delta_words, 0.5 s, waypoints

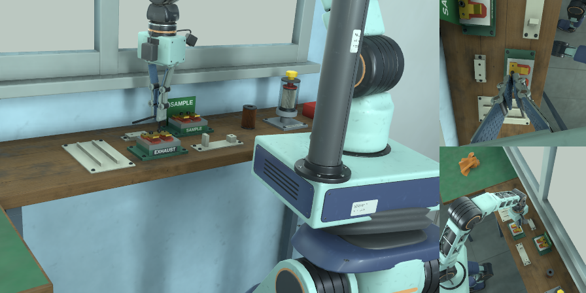R -114 359 1179, 0 100 1, 82 1 -57, 4. Camera 454, 3 35 94, 100 -8 0

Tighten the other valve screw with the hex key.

R right 5 near 1 ccw 69 tipright 1 close 4
